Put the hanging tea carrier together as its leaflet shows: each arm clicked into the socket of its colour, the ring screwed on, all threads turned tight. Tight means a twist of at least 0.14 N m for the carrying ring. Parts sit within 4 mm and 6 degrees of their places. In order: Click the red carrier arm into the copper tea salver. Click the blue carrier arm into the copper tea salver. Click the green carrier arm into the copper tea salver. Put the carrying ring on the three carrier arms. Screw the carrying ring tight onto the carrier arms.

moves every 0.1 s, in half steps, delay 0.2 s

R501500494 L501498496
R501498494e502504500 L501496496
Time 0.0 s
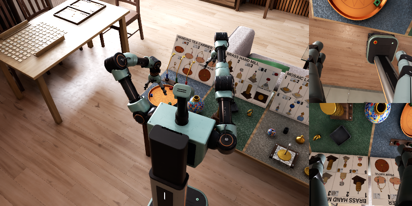C547 R589797603500600500411500545126t500425646i512574647m488574647e584762527 L488829590500600500589500455126t500575645i512426647m488426647e439730541

R501492494e500492500 L500490498
R499480494e500484500 L500482498e503484503
R499474494e502478500 L499472496e503476503
R499468494e502472502 L499466496e503468503
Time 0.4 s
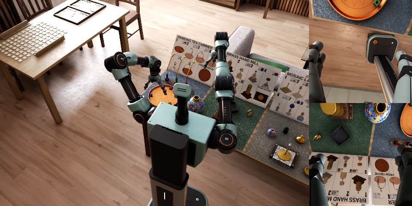C547 R589795603500600500411500545126t500425646i512574647m488574647e584761527 L488828590500600500590500455126t500575645i512426647m488426647e439729541

R501460494e502464502 L500458498e505460503
R501454494e503468505 L500452498e506456501
R501446494e505474507 L501446496e505452497
R501444494e505472507 L501442496e505450495
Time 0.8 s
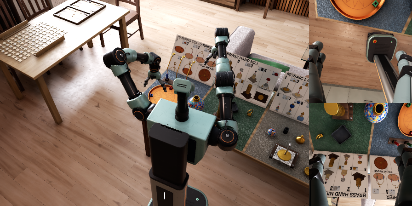C547 R589788603500600500411500545126t500425646i512574647m488574647e584754527 L488820590500600500590500455126t500575645i512426647m488426647e439723541

R501450494e502464502 L501448496e506454499
R501452494e502458500 L500452498e506454501
R501454494e500456500 L500454498e505454503
R501456494e500456500 L501456496e503456503
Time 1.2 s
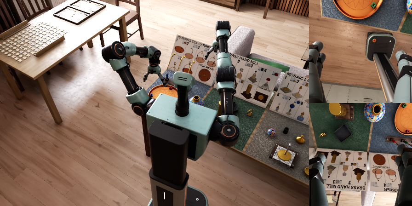C547 R589776603500600500411500545126t500425646i512574647m488574647e584747528 L488809590500600500590500455126t500575645i512426647m488426647e439712540

R501456494e500454500 L501454496e503456503
R501454494e500456500 L501454496e503456503
R499454494e500458500 L501454496e505456503
R499454494e500458500 L501454496e506456501
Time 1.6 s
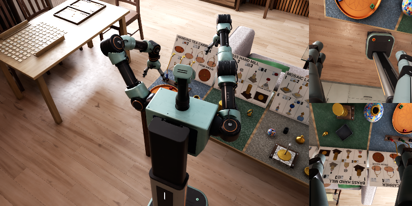C547 R589767603500600500411500545126t500425646i512574647m488574647e584737528 L488799590500600500590500455126t500575645i512426647m488426647e439702541

R501454494e500458500 L500452498e504454501
R501452494e502456500 L500450498e504454501
R501454494e502456500 L501452496e504454501
R501454494e500458500 L501454496e504456501
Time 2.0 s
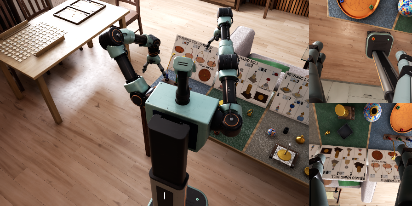C547 R589756603500600500411500545126t500425646i512574647m488574647e584727528 L488789590500600500590500455126t500575645i512426647m488426647e439692541

R501454494e500456500 L501452496e503454503
R501454494e500456500 L501454496e503456503
R499454494e500458500 L501452496e504456501
R499454494e500456500 L501452496e505456503
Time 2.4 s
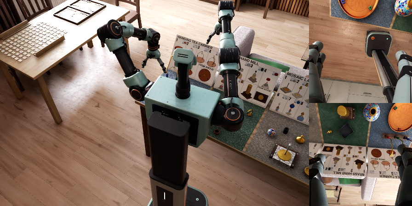C547 R589747603500600500411500545126t500425646i512574647m488574647e584717528 L488779590500600500590500455126t500575645i512426647m488426647e439682540

R501454494e500458500 L501454496e505456503
R502452492e502458500 L499452496e506454501
R502454492e502456500 L500452498e503454503
R501454494e500458500 L500452498e506456501
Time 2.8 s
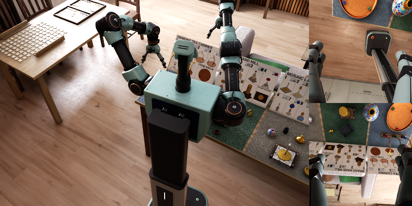C547 R589736603500600500411500545126t500425646i512574647m488574647e584707528 L488769590500600500590500455126t500575645i512426647m488426647e439672541

R501452494e500456500 L501452496e506454501
R501454494e500456500 L501454496e503454503
R502460492e500452498 L501460496e505458505
R502466492e497440493 L501466496e504460509
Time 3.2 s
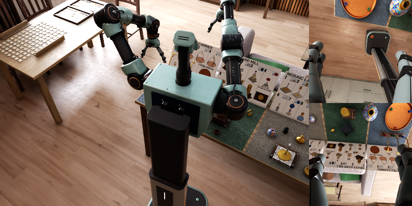C547 R589726603500600500411500545126t500425646i512574647m488574647e584697528 L488759590500600500590500455126t500575645i512426647m488426647e439662540

R499474494e497456495 L501472496e505470507
R500484492e500482500 L499482496e503482503
R502492492e502500500 L499490496
R502496492e502502500 L501494496
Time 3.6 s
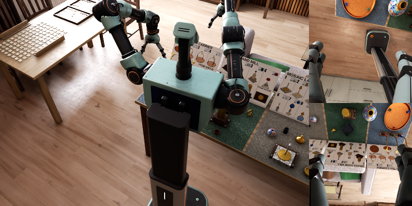C547 R589720603500600500411500545126t500425646i512574647m488574647e584685527 L488753590500600500590500455126t500575645i512426647m488426647e439654542

hold
hold
hold
hold
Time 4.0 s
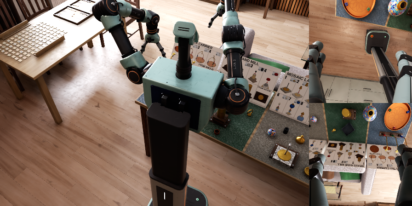C547 R589720603500600500411500545126t500425646i512574647m488574647e584684527 L488752590500600500590500455126t500575645i512426647m488426647e439653541

B501505494
B505516480
B510530463
B514542449
B517550439
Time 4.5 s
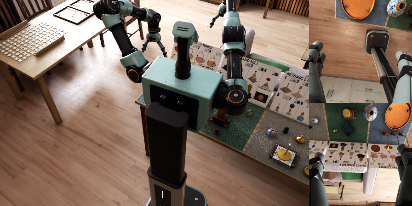C547 R592719602500600500412500548126t500425646i512574647m488574647e583684527 L491752593500600500588500452126t500575645i512426647m488426647e439653545

B519554434
B519554435
B516546444
B513537454
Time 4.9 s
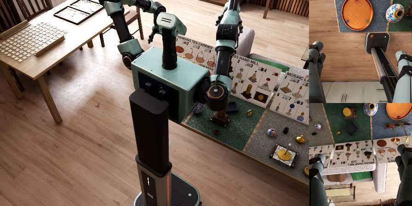C547 R600720605500600500423500564126t500425646i512574647m488574647e578685531 L498752616500600500577500436126t500575645i512426647m488426647e441653574

B508525468
B503510485
hold
hold
